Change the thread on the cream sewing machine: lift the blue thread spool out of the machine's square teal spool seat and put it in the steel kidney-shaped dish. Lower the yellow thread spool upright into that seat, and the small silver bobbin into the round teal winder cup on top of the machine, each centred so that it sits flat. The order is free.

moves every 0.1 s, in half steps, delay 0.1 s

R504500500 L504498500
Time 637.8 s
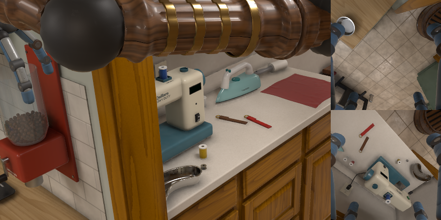C525 R561601674500600500428500430195t500390679i609500679m500609679r391500679e663543649 L409587482500600500572500570196t500610679i610500679m500390679r390500679e473540402

R502508495501496502500t500506500i494500500m500494500r506500500
R500522485503492503500t500512500i489500500m500489500r511500500
R496540476507488506500t500511500i489500500m500489500r511500500
R492554468510482508500t500508500i489500500m500489500r511500500
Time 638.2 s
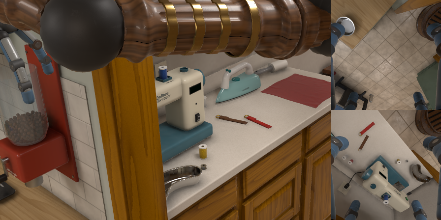C525 R560606671498600503432501426178t500402679i599500679m500599679r401500679e665547650 L409587482500600500572500570196t500610679i610500679m500390679r390500679e473541402

R492568462513476509500t500505500i489500500m500489500r511500500e514540502
R489580457516472510500t500505500i489500500m500489500r511500500e516544502
R487586451517470512500t500506500i489500500m500489500r511500500e518550501
R487586451515470513500t500507500i489500500m500489500r511500500e517554499 Le497500508
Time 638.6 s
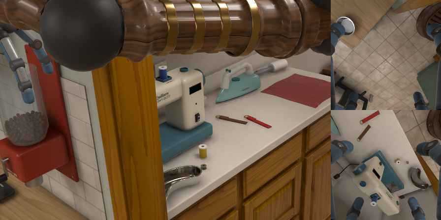C525 R556624662489598513449506414157t500409679i585500679m500585679r415500679e669556650 L409587482500600500572500570196t500610679i610500679m500390679r390500679e473540402

R487586453515472513500t500508500i489500500m500489500r511500500e514554498
R487584453515470513500t500509500i489500500m500489500r511500500
R487584453515470513500t500509500i489500500m500489500r511500500
R487586453515472513500t500509500i488500500m500488500r512500500
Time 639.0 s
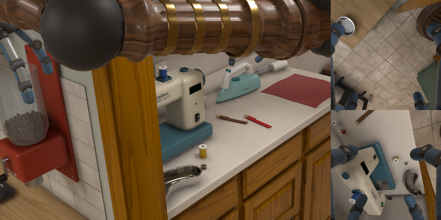C525 R552643651476595520469512406132t500420679i571500679m500571679r428500679e673569649 L409587482500600500572500570196t500610679i610500679m500390679r390500679e473540402

R487586453517472512500t500509500i488500500m500488500r512500500e507558492
R487586453517470514500t500509500i488500500m500488500r512500500e506560489
R486586454516470515500t500511500i487500500m500487500r513500500e505562487
R487588453515472513500t500512500i487500500m500487500r513500500e504566485
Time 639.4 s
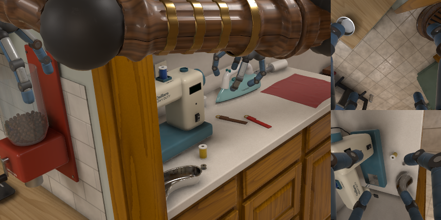C525 R548662641462589525490522403105t500432679i557500679m500557679r443500679e675582647 L409587482500600500572500570196t500610679i610500679m500390679r390500679e473540402

R488588455517472512500t500512500i487500500m500487500r513500500
R488588455517470512500t500513500i488500500m500488500r512500500
R488588455517470512500t500513499i494500499m500494499r506500499
R487588457517472512500t500513499i496500499m500496499r504500499
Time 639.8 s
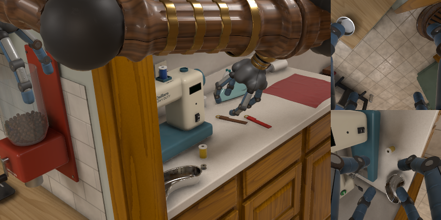C525 R543682630449582525510534407074t500449679i543500679m500542679r457500679e676596642 L409587482500600500572500570196t500610679i610500679m500390679r390500679e473540402

R484590461515472513500t500502499i496500499m500496499r504500499
R480594465514474511500t500501499i493500498m500493498r507500498
R473596475510480508500t500504500i500500501m500500501r500500501
R467596486508484507500t500503501i502500501m500502501r498500501
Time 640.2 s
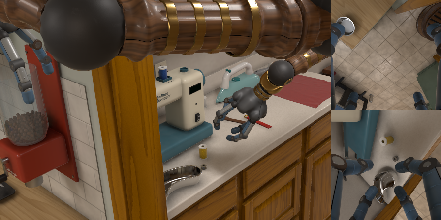C525 R537702622438575522524545414063t500455678i538500678m500538678r462500678e673611636 L409587482500600500572500570196t500610679i610500679m500390679r390500679e473540402

R468586497507490506500t500503501
R469572505503496503500t500501500i498500499m500498499r502500499
R475552509501498502500t500502500i501500500m500501500r499500500
R484534509i501500500m500501500r499500500
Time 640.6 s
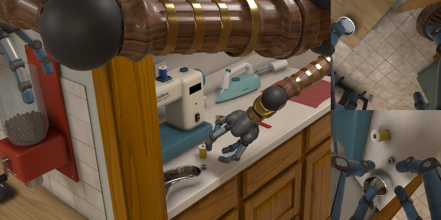C525 R529718622435573520528548417062t500458679i539500678m500539678r461500678e666621632 L409587482500600500572500570196t500610679i610500679m500390679r390500679e473540402

R493518508
hold
R503500503
hold
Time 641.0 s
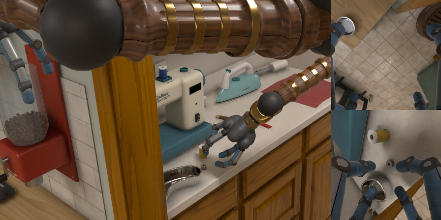C525 R528721622435573520528548417062t500459679i541500679m500541679r459500679e665622631 L409587482500600500572500570196t500610679i610500679m500390679r390500679e473540402

hold
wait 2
R505498502
hold
hold
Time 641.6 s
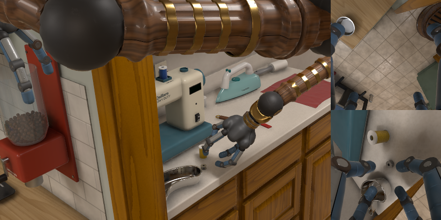C525 R528721623435573521528548417062t500459679i541500679m500541679r459500679e665622631 L409587482500600500572500570196t500610679i610500679m500390679r390500679e473540402

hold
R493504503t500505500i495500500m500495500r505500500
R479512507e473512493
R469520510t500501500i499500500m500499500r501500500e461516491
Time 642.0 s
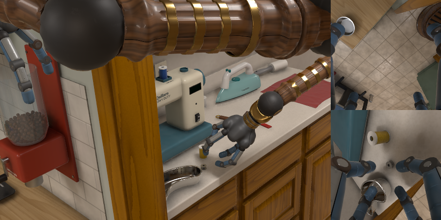C525 R526722623435573520528548417057t500462679i538500679m500538679r462500679e662623630 L409587482500600500572500570196t500610679i610500679m500390679r390500679e473540402

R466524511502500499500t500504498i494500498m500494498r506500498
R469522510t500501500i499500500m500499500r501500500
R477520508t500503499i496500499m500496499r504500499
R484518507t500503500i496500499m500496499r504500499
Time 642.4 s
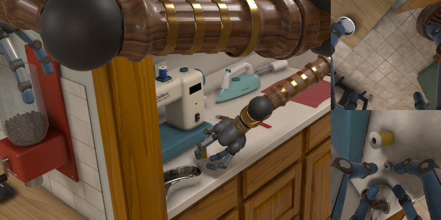C525 R519727626435573521528548417050t500465678i535500678m500535678r465500678e654625629 L409587482500600500572500570196t500610679i610500679m500390679r390500679e473540402

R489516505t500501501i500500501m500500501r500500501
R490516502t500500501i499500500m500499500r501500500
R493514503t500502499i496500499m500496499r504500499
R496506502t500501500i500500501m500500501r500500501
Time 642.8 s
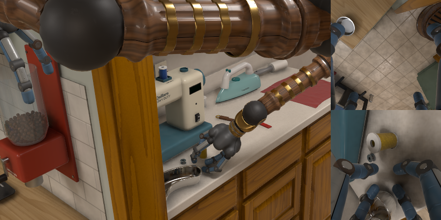C525 R515731627435573521528548417047t500466679i533500678m500532678r467500678e650627627 L409587482500600500572500570196t500610679i610500679m500390679r390500679e473540402

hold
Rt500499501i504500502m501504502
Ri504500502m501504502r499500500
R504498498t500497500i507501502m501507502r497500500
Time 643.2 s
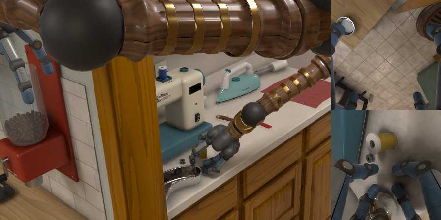C525 R515731627435573521528548417044t500467679i531500678m500530678r467500679e650627627 L409587482500600500572500570196t500610679i610500679m500390679r390500679e473540402

R504486498t500492500i514501502m501515502r492500500
R504470500t500487500i521501501m501522501r487500500
R503448501501502502500i514500500m500514500
R501432502i504500499m500504499
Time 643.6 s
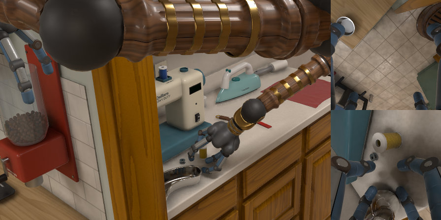C525 R515725627435573522527549417075t500455679i549500680m501549680r456500679e652624629 L409587482500600500572500570196t500610679i610500679m500390679r390500679e473540402

R501420506501504502500m499498499
R500414509501508502500
R498410514501514502500i498500500
R496406520502516504500m500499500
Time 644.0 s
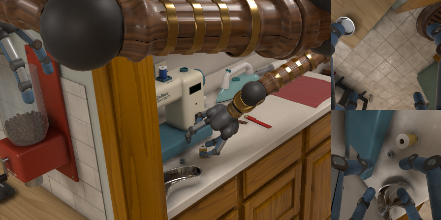C525 R514706629436572526521550416075t500453679i548500679m500548679r454500679e654616635 L409587482500600500572500570196t500610679i610500679m500390679r390500679e473540402

R494404520502518504500
R493404523502520504500
R493404523504522505500
R493404523504522505500
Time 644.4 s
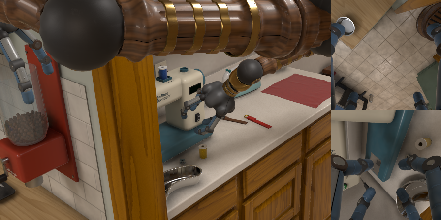C525 R513685635438570537507551414074t500453679i546500679m500547679r454500679e654611637 L409587482500600500572500570196t500610679i610500679m500390679r390500679e473540402

R493404523502520505500
R494404525502520505500
R490406526504522505500
R485410531503520503500
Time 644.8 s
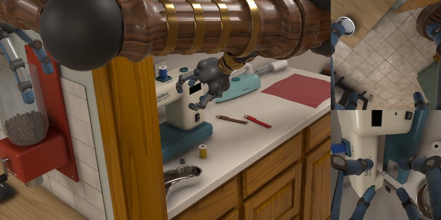C525 R511663641443567548491553416074t500453679i546500679m500547679r454500679e650606640 L409587482500600500572500570196t500610679i610500679m500390679r390500679e473540402

R477420541503518503500
R466434551503516503500
R455452560502512504500
R450470564502510504500
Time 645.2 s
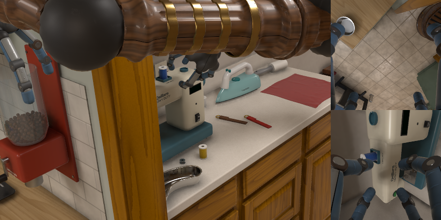C525 R503649652448565555480554418074t500453679i546500679m500547679r454500679e640600641 L409587482500600500572500570196t500610679i610500679m500390679r390500679e473540402

R455488560
R462498548
R475502533
R488502521
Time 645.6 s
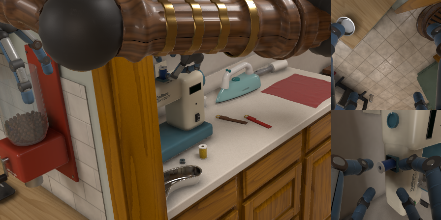C525 R493648663449565557478554419074t500453679i546500679m500547679r454500679e633597641 L409587482500600500572500570196t500610679i610500679m500390679r390500679e473540402

R496500511501500502500
hold
hold
hold
hold
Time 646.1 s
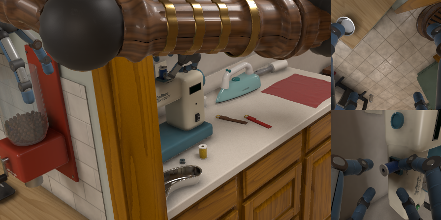C525 R492648664449564557478554419074t500453679i546500679m500547679r454500679e632598641 L409587482500600500572500570196t500610679i610500679m500390679r390500679e473540402

hold
R495500509t500505500i495500500m500495500r505500500
R488502517
R483504521t500501500i498500500m500499500r501500500
R482504523t500504498i494500498m500495498r506500498
